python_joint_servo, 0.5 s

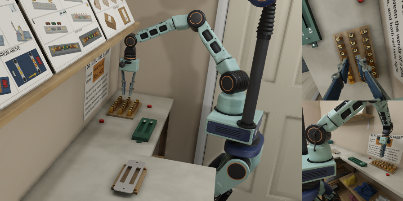R joints 27 44 39 84 -29 62 96, 591 -12 941, -1 1 -100, 97 22 -1, 24. Torso joints 345. Base. Camera -293 1864 1665, 34 -87 -35, -91 -40 10
arm.servo_j([0.463, 0.774, 0.683, 1.472, -0.512, 1.087, 1.667])
arm.gripper.move(0.024)
torso.move(0.345)
base.move(0.000, 0.000, 0.000)

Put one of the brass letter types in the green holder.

arm.servo_j([0.449, 0.808, 0.661, 1.459, -0.530, 1.057, 1.667])
